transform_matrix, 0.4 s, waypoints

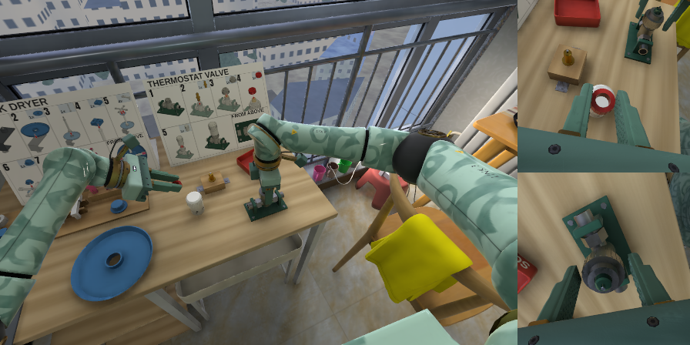R 520 -161 79, 0 0 -100, -99 12 -1, 54. L 573 78 141, 11 -76 -64, -99 -15 0, 25. Camera 149 -24 594, 64 -20 -74, -29 -96 0
right matrix: -0.125 -0.992 0.005 0.520 -0.992 0.125 -0.004 -0.161 0.003 -0.005 -1.000 0.079; gripper: 0.054
left matrix: 0.091 -0.989 0.114 0.573 -0.634 -0.146 -0.760 0.078 0.768 -0.003 -0.640 0.141; gripper: 0.025

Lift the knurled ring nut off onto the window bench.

right matrix: -0.767 -0.642 0.006 0.520 -0.642 0.767 -0.003 -0.161 -0.003 -0.006 -1.000 0.079
left matrix: 0.090 -0.989 0.115 0.573 -0.634 -0.146 -0.760 0.078 0.768 -0.004 -0.640 0.141; gripper: 0.000
